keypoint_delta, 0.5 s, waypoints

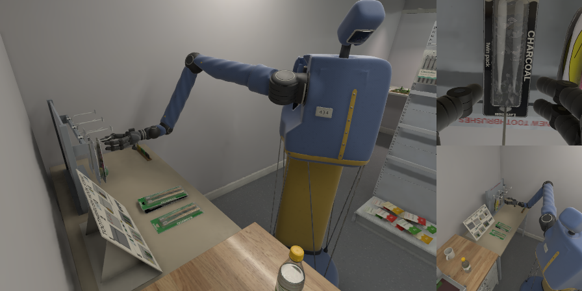R -581 546 1162, -79 -1 -61, 61 -1 -79, 64, tips 0 -44 176, 15 43 178, -15 42 178. Base. Camera 1582, 1 43 90, 100 -2 0

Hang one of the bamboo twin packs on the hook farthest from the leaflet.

R555482475506572509510569501t500500500i500501500m500500500 B500500500
